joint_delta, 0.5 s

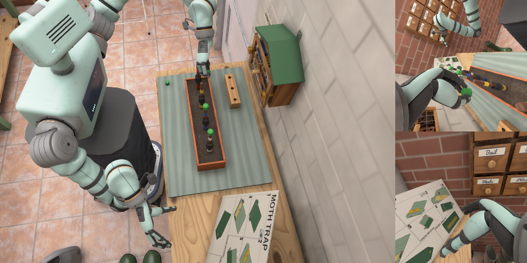R joints 33 16 24 144 52 -164 148, 430 -412 1044, 75 -2 -66, -4 -100 -2, 81, tips 13 -10 103, 18 89 104, 3 90 105. L joints 130 72 -112 107 -48 49 101, 490 117 1085, 28 -5 -96, 11 99 -2, 13, tips 13 -28 103, 20 -54 105, 5 -54 105. Torso joints 216. Base. Camera 531 -505 1857, -6 44 -90, 99 10 -2

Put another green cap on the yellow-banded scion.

L472472535511521516445487t501496499i499502500m500503500 B500500500
